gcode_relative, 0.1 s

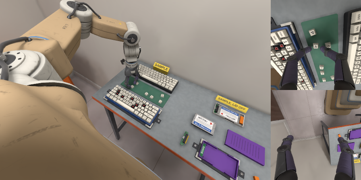R 326 -426 220, 0 0 -100, 0 100 0, 126, tips 0 -74 146, 0 74 147. L 386 438 30, 0 0 -100, 100 5 0, 23, tips 0 20 146, 0 -20 146. Base. Head 48 50. Camera 69 57 568, 43 48 -77, 74 -67 0

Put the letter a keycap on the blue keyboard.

T2 G91 G1 X-0.5 Y0.3 Z-5.1 A0.0 B0.0 C0.0 S15.1
T2 M100 (thumb) 0.0 -2.0 0.0
T2 M100 (index) 0.0 2.6 0.0
